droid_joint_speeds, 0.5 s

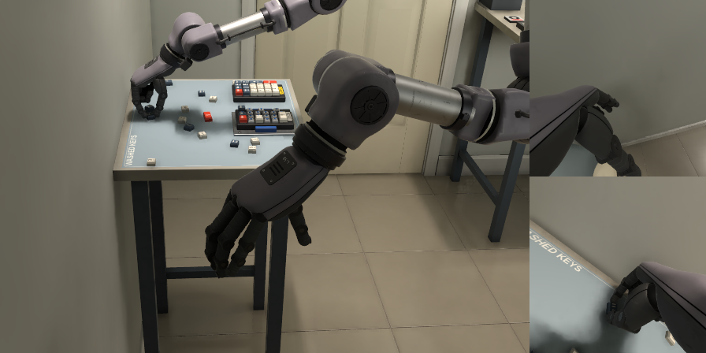R joints 2 18 70 10 -36 14, 463 -448 17, 0 0 -100, 96 -26 0, 5, tips 15 30 124, 21 58 125, 5 43 74, -11 40 66, -27 37 59. L joints 1 25 109 21 -71 8, 487 386 215, 0 0 -100, -100 0 0, 96, tips 15 12 123, 26 -105 124, 5 -106 125, -16 -106 122, -40 -102 103. Torso joints 627. Base. Camera 724 992 700, -32 -80 -51, -94 35 4

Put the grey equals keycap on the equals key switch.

[-0.04, 0.01, 0.09, 0.00, -0.05, 0.03, 1.00, 0.002, 0.012, -0.004, 0.000, -0.012, -0.003, 0.000, 0.000, -0.009, 0.000, 0.000, -0.010, 0.000, 0.000, -0.008, 0.00, 0.00, 0.00, 0.00, 0.00, 0.00, 0.00, 0.000, 0.000, 0.000, 0.000, 0.000, 0.000, 0.000, 0.000, 0.000, 0.000, 0.000, 0.000, 0.000, 0.000, 0.000, 0.000, 0.000, 0.000, 0.000]
